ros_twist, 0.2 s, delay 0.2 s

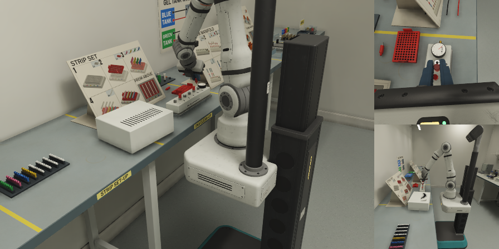R 410 -258 967, 15 -65 -74, -98 -22 -1, 12. Base. Camera -444 1002 1463, 53 -73 -43, -82 -58 -2

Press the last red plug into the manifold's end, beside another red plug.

twist: {linear: {x: 0.013, y: -0.048, z: -0.020}, angular: {x: 0.00, y: 0.00, z: 0.00}}
gripper: {position: 0.000}
cmd_vel: {linear: {x: 0.000, y: 0.000}, angular: {z: 0.00}}
